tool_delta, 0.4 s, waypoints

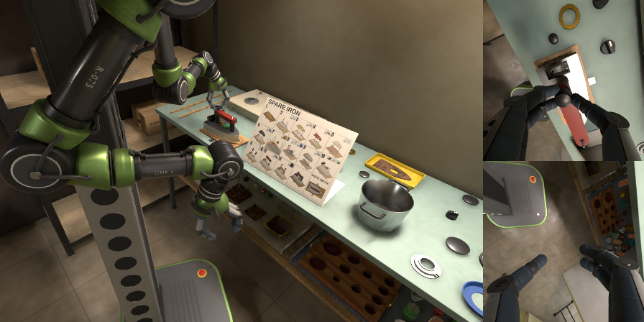R -21 623 536, 29 95 11, 89 -31 34, 49, tips 0 -34 146, 12 32 147, -12 32 147. L -90 631 1323, -1 100 0, 96 1 29, 15, tips 0 18 144, 12 -14 146, -12 -14 146. Base. Camera 775, 3 59 81, 100 -4 0

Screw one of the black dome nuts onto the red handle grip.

R500500500500500500501t500500500i500500500m500500500 L499500500498500602485t500492498i500507498m500508498 B500500500
